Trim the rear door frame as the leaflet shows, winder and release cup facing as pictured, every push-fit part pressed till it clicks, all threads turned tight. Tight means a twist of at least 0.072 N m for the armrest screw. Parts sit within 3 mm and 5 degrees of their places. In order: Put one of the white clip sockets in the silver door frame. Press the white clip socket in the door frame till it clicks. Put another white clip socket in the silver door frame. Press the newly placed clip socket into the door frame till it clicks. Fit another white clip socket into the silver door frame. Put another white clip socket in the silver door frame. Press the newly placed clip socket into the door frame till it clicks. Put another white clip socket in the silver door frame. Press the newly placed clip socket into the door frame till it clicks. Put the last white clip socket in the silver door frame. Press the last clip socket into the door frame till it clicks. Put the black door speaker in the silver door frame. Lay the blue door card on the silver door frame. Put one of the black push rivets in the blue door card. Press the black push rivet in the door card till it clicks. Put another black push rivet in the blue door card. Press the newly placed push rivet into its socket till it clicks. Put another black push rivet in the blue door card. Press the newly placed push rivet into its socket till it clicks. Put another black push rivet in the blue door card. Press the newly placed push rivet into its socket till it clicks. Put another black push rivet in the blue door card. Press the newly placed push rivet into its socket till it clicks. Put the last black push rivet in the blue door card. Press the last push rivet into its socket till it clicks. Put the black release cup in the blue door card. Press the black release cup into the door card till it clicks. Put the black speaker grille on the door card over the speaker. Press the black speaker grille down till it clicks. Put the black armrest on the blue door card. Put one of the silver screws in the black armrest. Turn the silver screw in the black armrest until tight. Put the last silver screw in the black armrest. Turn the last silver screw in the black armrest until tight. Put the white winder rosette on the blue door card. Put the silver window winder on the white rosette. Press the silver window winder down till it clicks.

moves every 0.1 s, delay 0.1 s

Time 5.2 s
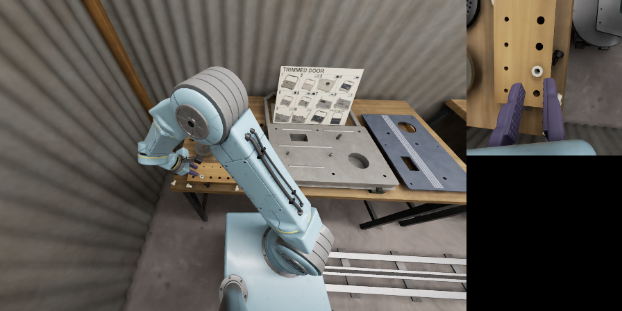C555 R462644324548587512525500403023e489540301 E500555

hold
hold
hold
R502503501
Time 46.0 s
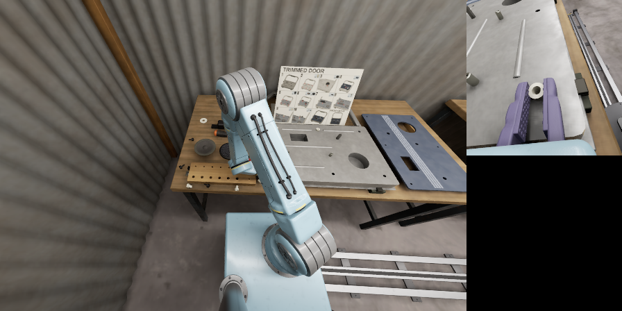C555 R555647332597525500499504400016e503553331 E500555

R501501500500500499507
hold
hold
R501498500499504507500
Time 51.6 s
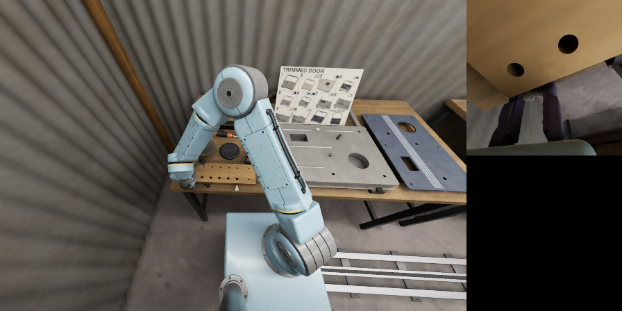C555 R454664319500600499596500471022e503549326 E500555

hold
hold
R500490500
R499479502500501500500
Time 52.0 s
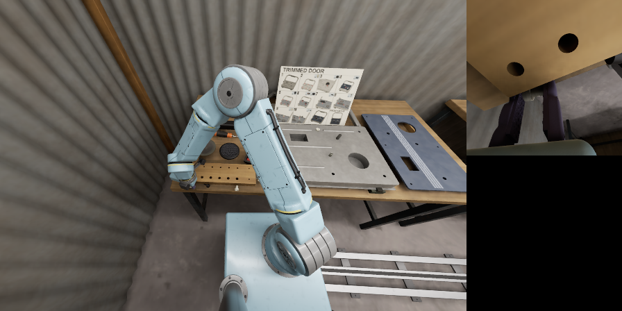C555 R454662319500600499596500471022e504548326 E500555

R497472514500505500500
R493472530500511499500
R489480546500521500500
R486493556500528500500
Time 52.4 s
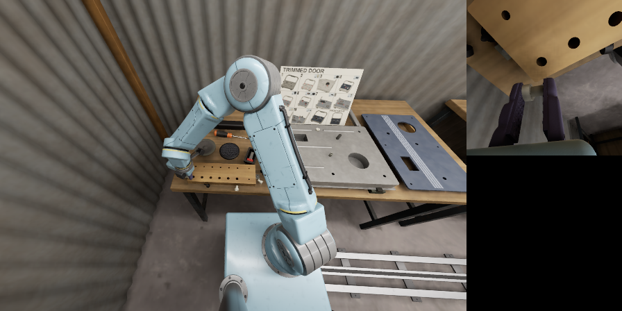C555 R450651331500600500589500454022e510545327 E500555

R485509559499527500500
R487520552500522500500
R492522533500514500500
R496519515501506500500
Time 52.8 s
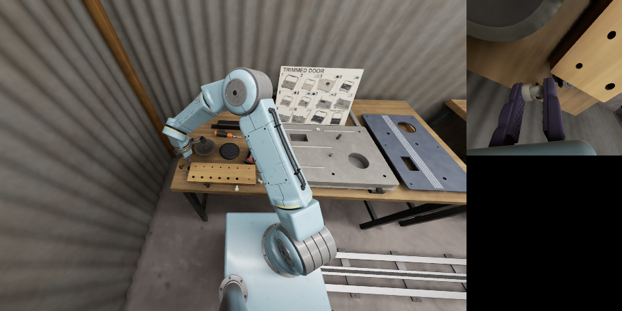C555 R445657352500600498569499428022e506556335 E500555

R499516505
R499514501
R500510499
R500506499
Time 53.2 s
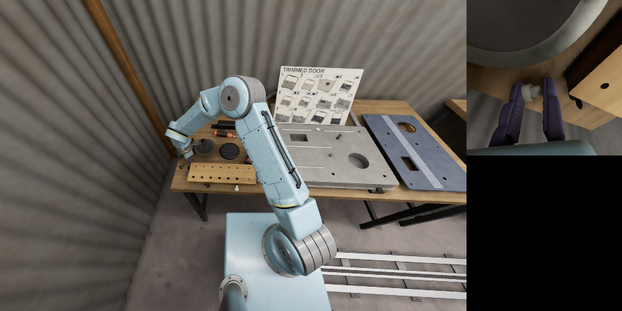C555 R444663353500600499568500427022e504559336 E500555

hold
hold
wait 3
R501501499500500500510
R501501499500500500503
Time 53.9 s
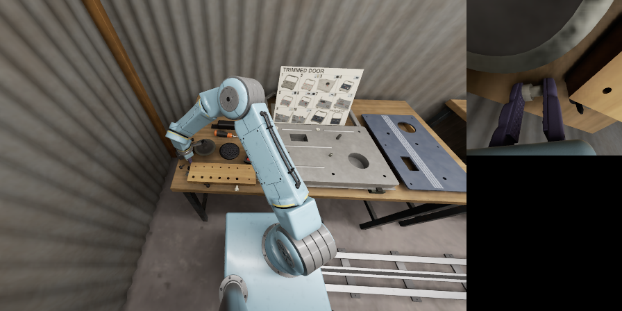C555 R444664353500600500568500427022e504560336 E500555

R501500499500500500507
hold
R500500500
hold
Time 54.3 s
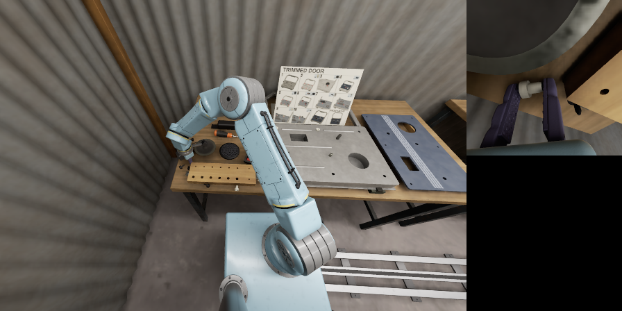C555 R444664353500600500568500427029e504560336 E500555

hold
hold
hold
R500494500
R500487500499503500500
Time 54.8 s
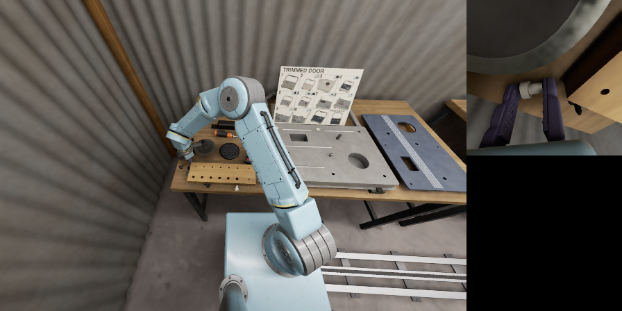C555 R444664353500600500568500427029e504559336 E500555

R499479501499515501500
R498474503499529502500
R497471504499539503500e508483489
R497472505499545504500e507482488
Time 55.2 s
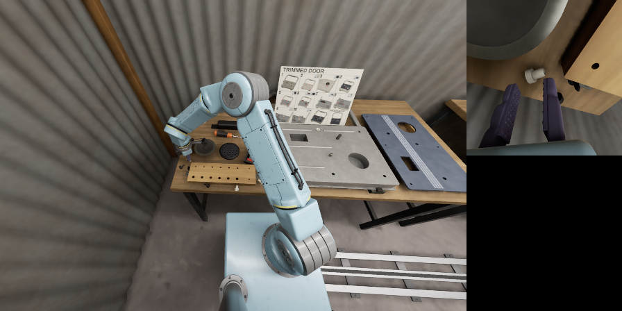C555 R444654354497600499543500410029e507553332 E500555

R497474506499546505500e503481484
R497475506500548505495
R498480505500548504500
R498486505501547503500
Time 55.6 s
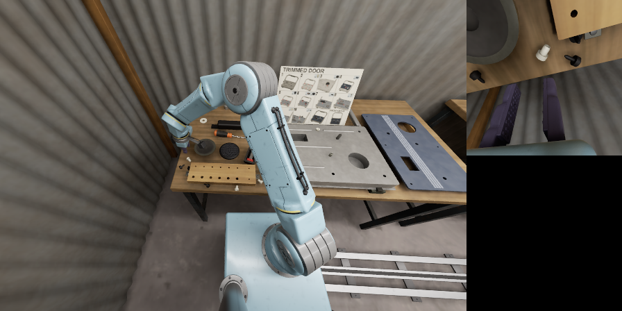C555 R442643356490599503473500404024e507544324 E500555

R498492505502546503500
R498497505503547503500
R499499505504548502500
R500500504504547501500
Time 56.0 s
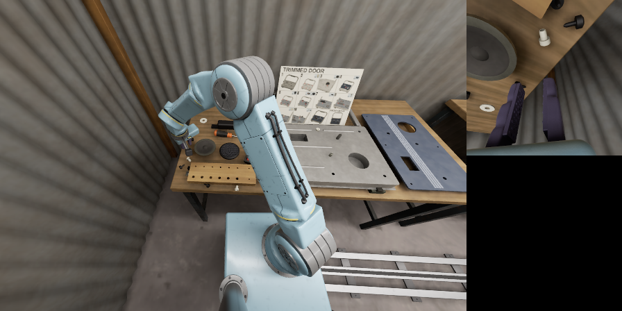C555 R442640358490599512422500438024e502541317 E500555

R500500504504547501500
R500500504504547500500
R501500503504548499500
R501500503504547498500
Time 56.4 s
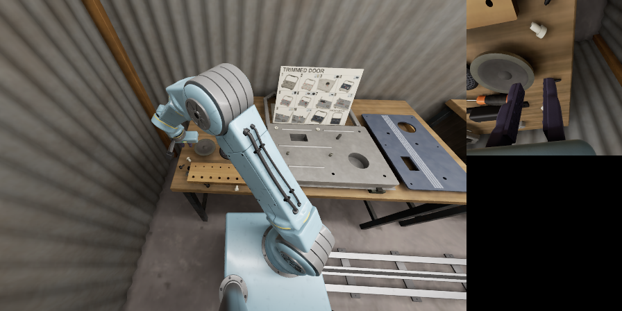C555 R442640360503597522401500514024e489543305 E500555

R501500503504547497500
R501501502504547497500
R501501502504547497500e479520499
R501501502503547496500
